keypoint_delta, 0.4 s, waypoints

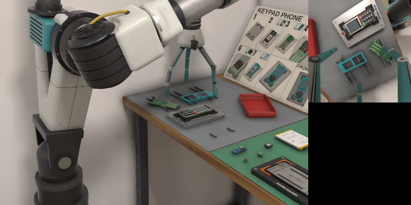R 114 487 1275, 0 100 2, -89 -1 46, 165, tips 0 -89 200, 77 45 200, -78 44 200. Camera 537, 0 39 92, 100 1 0

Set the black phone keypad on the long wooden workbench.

R497497472468499514532501481t500520500i484490500m516491500
